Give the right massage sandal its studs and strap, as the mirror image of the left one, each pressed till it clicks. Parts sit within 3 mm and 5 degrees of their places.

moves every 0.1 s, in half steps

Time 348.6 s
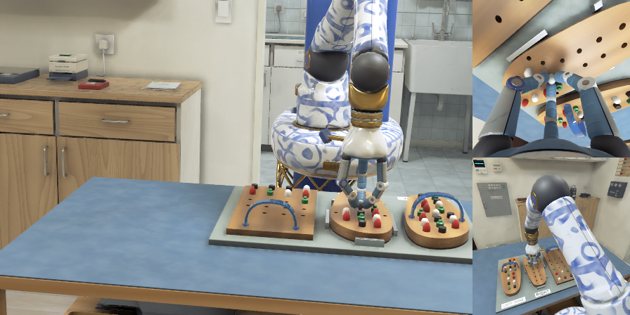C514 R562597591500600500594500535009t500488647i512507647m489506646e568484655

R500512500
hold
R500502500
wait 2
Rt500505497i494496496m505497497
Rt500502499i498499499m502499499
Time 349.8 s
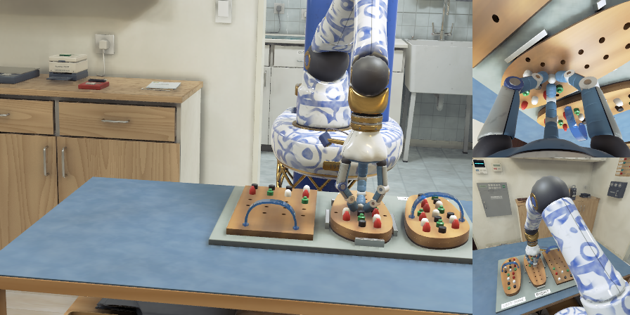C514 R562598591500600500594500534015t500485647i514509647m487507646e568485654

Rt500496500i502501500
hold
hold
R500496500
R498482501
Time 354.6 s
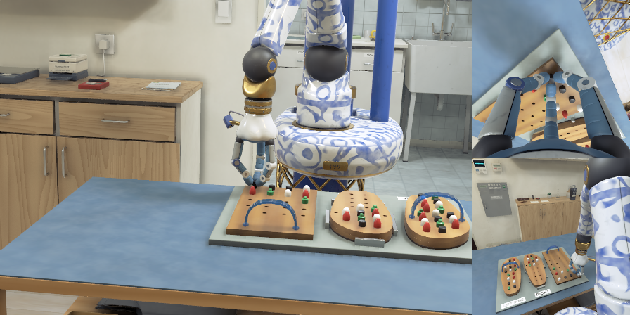C514 R512598636500600500597500525009t500488646i511506646m489506646e543470673

R519448482
R543462458
R563480436502498499500
R573492425502496499500
R574498424500496500500
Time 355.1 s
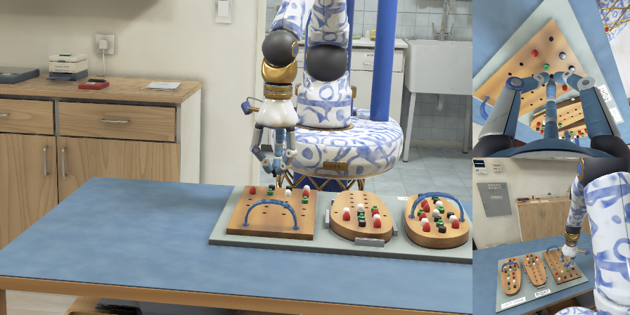C514 R523590624500600500597500526009t500488646i511506646m489506646e550469673

R577500424499496498500e538520465
R574500424
R576500423499496498500
R574500424
R574500427
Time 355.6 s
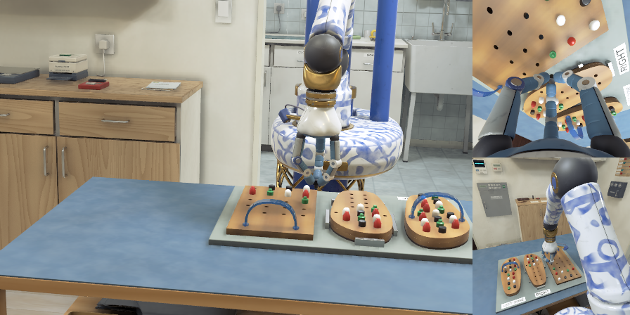C514 R543590604500600501596500529009t500488646i511506646m489506646e560475664

R565504434498496501500
R553508448
R536512465499496498500
R515514484
R502510496
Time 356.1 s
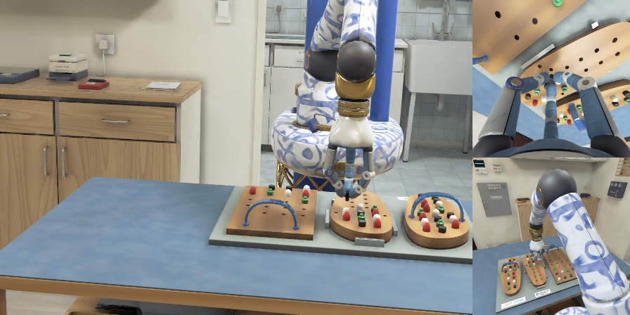C514 R555592592500600500595500531009t500488646i511506646m489506646e565482657

R498506501
R498504501
hold
hold
hold
R500508500
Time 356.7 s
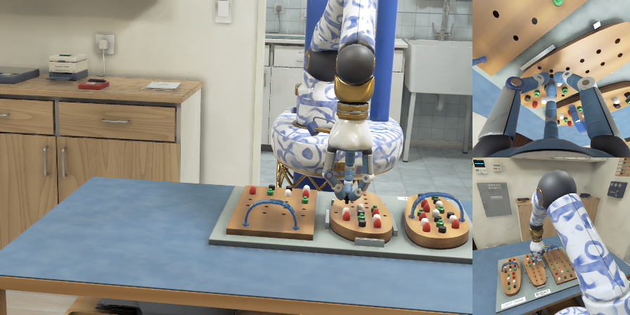C514 R555593592500600500595500532009t500488646i511506646m489506646e564482656

R497518500
R497520500
R498514501
R501512502
R500512500
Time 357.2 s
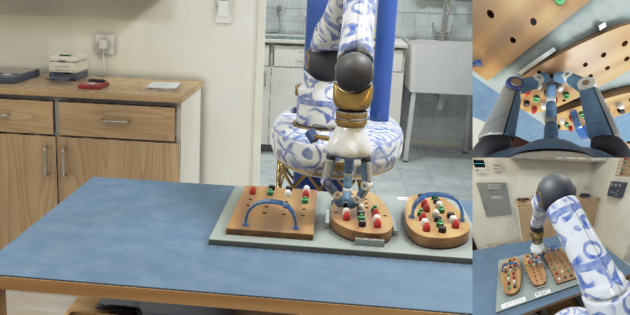C514 R555597592500600500595500532009t500488646i511506646m489506646e564484654

R500508500m508497496
hold
hold
R500500500t500504498i495497497m506497497
Rt500501499i498499499m502499499
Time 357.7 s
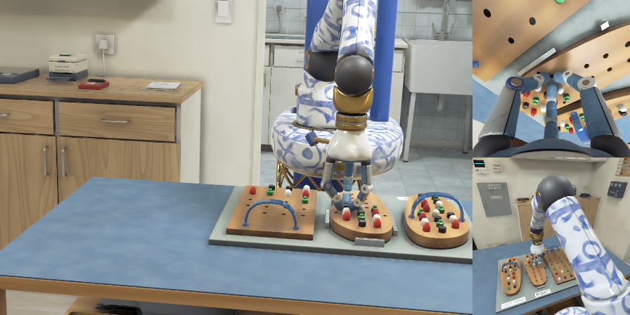C514 R555599592500600500595500532009t500488646i512507646m489507646e564484654

Rt500499500i501500500m499500500
Rt500499500i501501500m499501500
Rt500498500i501501500m498501500
Rt500498500i502501500m498501500
Rt500497500i502501500m497501500
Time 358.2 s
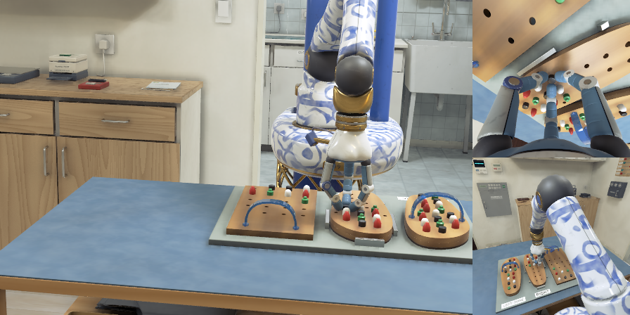C514 R555599592500600500595500532015t500485646i514508646m487508646e564484654

Rt500497500i502501500
Rt500497500m498501500
Ri501501500
R500496500
R498482501
R495470507m499500500
